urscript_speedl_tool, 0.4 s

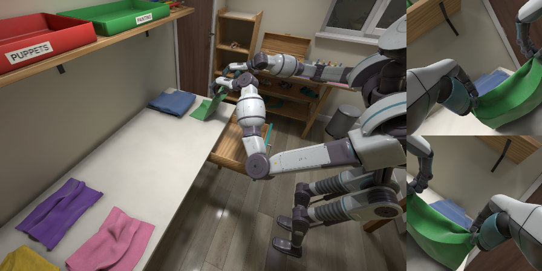R 188 624 1237, -40 91 9, -88 -41 22, 1, tips 21 51 151, 28 72 155, 6 72 154. L 105 623 1050, -33 91 24, 76 41 -51, 0, tips 21 -52 151, 28 -73 154, 7 -69 153. Base. Camera 1649, 3 68 73, 100 -4 0

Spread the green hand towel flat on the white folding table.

speedl(in_tool([0.016, 0.074, -0.108, -0.39, 0.01, 0.01]), a=5) # right
rq_move(255) # right
set_thumb([0.000, 0.000, 0.000]) # right
set_index([0.000, 0.000, 0.000]) # right
set_middle([0.000, 0.000, 0.000]) # right
speedl(in_tool([-0.028, -0.067, -0.112, 0.40, -0.01, -0.01]), a=5) # left
rq_move(255) # left
set_thumb([0.000, 0.000, 0.000]) # left
set_index([0.000, 0.000, 0.000]) # left
set_middle([0.000, 0.000, 0.000]) # left
set_base([0.000, 0.000, 0.000])
